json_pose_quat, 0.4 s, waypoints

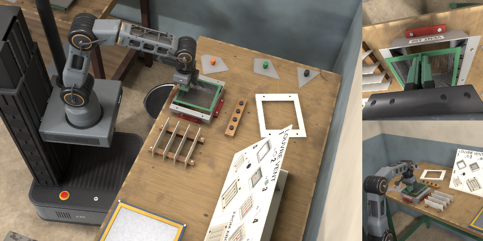R 475 2 86, 0 -1 -100, 23 97 -1, 3. Base. Camera 566 -1068 1386, -6 57 -82, 99 11 1
{"arm": {"position": [0.475, 0.002, 0.086], "rotation": [0.002, -0.118, -0.993, 0.003], "gripper": 0.003}, "base": [0.000, 0.000, 0.000]}

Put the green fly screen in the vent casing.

{"arm": {"position": [0.476, 0.011, 0.078], "rotation": [0.000, -0.135, -0.991, -0.001], "gripper": 0.000}}
